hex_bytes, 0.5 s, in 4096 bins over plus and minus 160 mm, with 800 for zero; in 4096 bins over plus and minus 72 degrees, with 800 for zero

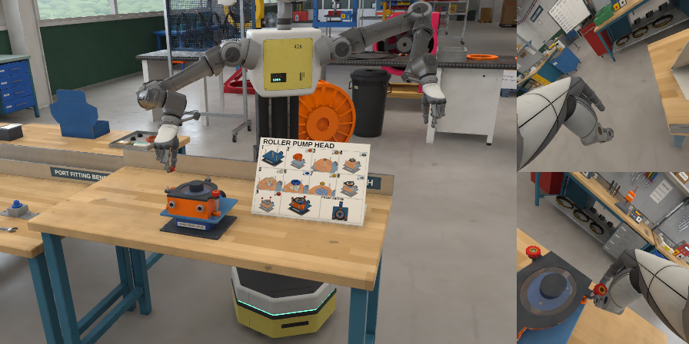R -322 562 1550, 1 100 1, -29 1 -96, 12, tips 16 32 133, 17 71 135, 7 49 68, -11 47 60. L 656 478 1770, 0 100 0, -18 0 98, 24, tips 14 -23 134, 16 -79 135, 7 -47 80, -11 -44 72. Base. Camera 1638, -1 35 93, 100 2 0

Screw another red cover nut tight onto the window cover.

7AE8D98C37FD7F584EFFF8008008008008008008008008008008008008047FD7FF800800800C45800800800800800800800800800800800800800800800
